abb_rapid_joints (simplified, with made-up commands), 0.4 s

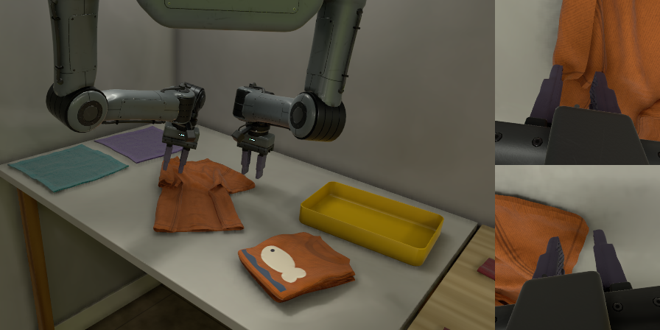R joints -16 -7 -17 99 54 -79 1, 311 -159 52, 2 4 -100, -64 -76 -5, 35. L joints 6 10 -54 90 26 -95 23, 336 67 66, 2 21 -98, -8 -97 -21, 33. Torso joints 616. Base. Camera -877 160 612, 89 -23 -40, -22 -97 6
T_ROB_R: MoveAbsJ [-15.8,-6.5,-16.7,99.1,54.2,-79.3,0.5], v10, fine, tool0;
T_ROB_R: g_MoveTo 35.3;
T_ROB_L: MoveAbsJ [5.5,9.9,-54.1,89.8,25.7,-94.8,22.6], v10, fine, tool0;
T_ROB_L: g_MoveTo 33.1;
Set_torso [616.4];
Set_base [0.0,0.0,0.0];

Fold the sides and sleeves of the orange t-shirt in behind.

T_ROB_R: MoveAbsJ [-17.5,-3.1,-17.0,100.5,39.0,-80.1,16.7], v40, fine, tool0;
T_ROB_L: MoveAbsJ [6.5,10.0,-55.9,88.9,25.9,-95.2,23.7], v20, fine, tool0;
T_ROB_L: g_MoveTo 30.1;
